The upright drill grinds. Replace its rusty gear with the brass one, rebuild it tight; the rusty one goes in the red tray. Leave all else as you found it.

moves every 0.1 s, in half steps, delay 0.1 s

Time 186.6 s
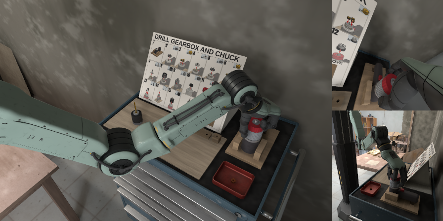C542 R566650386500600499581501558058t520518649i530594650m508595650r487549579e466620342

R500500500502428501500
R500500500502426501500
R500500500503430502500
R500500500502438504500
R500498500501444503500
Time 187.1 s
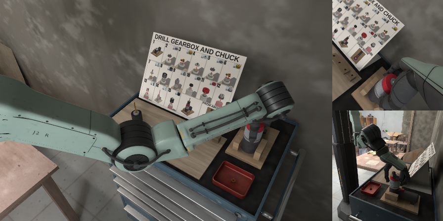C542 R566651386500600500528500596058t520518649i530594650m508595650r487549579e479607339

R500498500500450500500t500504500i500496500m500496500
R500498500500460500500t500505500i500495500m500494500
R498498499501474503500t500505500i500495500
Rt499500500i500499500m500499500
Rt500513498i500494499m500494498r500500499
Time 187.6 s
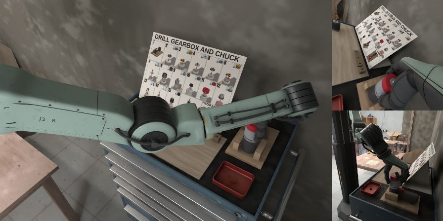C542 R566651386499600500497500600052t520520649i530591650m508590650r487549579e488593340

Rt501526494i499487497m499488496r500500496
R499498502500502500500t503536490i499482496m499483494
R499498502t503534491r500500496
R499498502501510498500m500483495r500500497
R499498502501524498500t503532492r500500497
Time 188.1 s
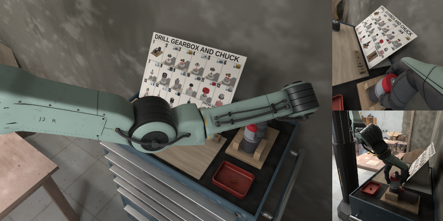C542 R566651386500600500501500600048t519522648i531589650m508589649r487549574e487595339

R499498502500536500500t503530493i498485497m500485496r500501497
R499498502500548500500t502526494i498486497m499486496r500501497
R500498500500558500500t502523495i498488498m499488497r500501497
R500498500500564500500t502521496i499490498m499489497r500501497
R499498502498570499500t502520496m500490497
